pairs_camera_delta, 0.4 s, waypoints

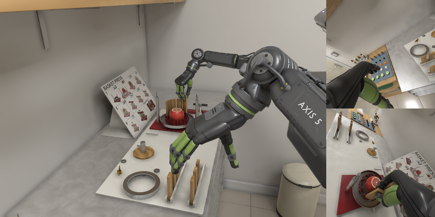R 113 -61 1333, 4 92 39, -82 25 -51, 5, tips 15 37 124, 23 56 126, 7 57 125, -10 42 56, -22 42 51. L 86 111 526, 4 92 39, 100 0 -10, 96, tips 15 12 123, 21 -106 124, 4 -106 125, -13 -107 122, -28 -104 102. Base. Camera 626, -4 -92 -39

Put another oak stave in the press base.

R: position x=+0 y=+9 z=+5 rotation rx=-2.2 ry=+0.0 rz=+0.3 grip=-5 thumb thumb_x=+4 thumb_y=+18 thumb_z=-7 index index_x=-2 index_y=-11 index_z=-4 middle middle_x=-1 middle_y=-7 middle_z=-3 ring ring_x=+0 ring_y=+1 ring_z=+0 little little_x=+0 little_y=+0 little_z=+0 | L: position x=+0 y=+0 z=+0 rotation rx=-0.4 ry=+0.4 rz=+0.4 | base forward=-1 left=+0 turn_left=+0.0
